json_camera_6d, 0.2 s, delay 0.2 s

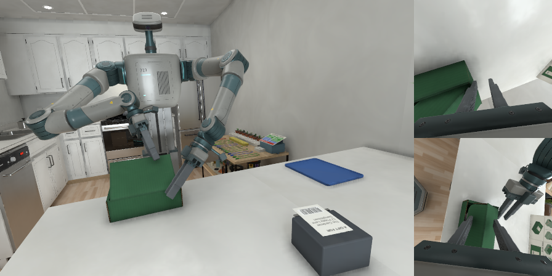R -197 79 813, 45 88 -17, 25 -31 -92, 60. L -119 179 695, -54 82 -20, 30 -3 -95, 34. Base. Camera 1325, -6 -97 -22
{"right": {"position": [-0.197, 0.079, 0.813], "rotation": [0.856, -0.370, 0.360, 0.252, -0.308, -0.918], "gripper": 0.060}, "left": {"position": [-0.119, 0.179, 0.695], "rotation": [0.788, 0.573, 0.223, 0.295, -0.035, -0.955], "gripper": 0.034}, "base": [0.000, 0.000, 0.000]}

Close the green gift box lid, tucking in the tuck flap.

{"right": {"position": [-0.194, 0.116, 0.820], "rotation": [0.863, -0.375, 0.339, 0.270, -0.226, -0.936], "gripper": 0.060}, "left": {"position": [-0.119, 0.179, 0.695], "rotation": [0.788, 0.573, 0.224, 0.296, -0.034, -0.955], "gripper": 0.034}, "base": [0.000, 0.000, 0.000]}
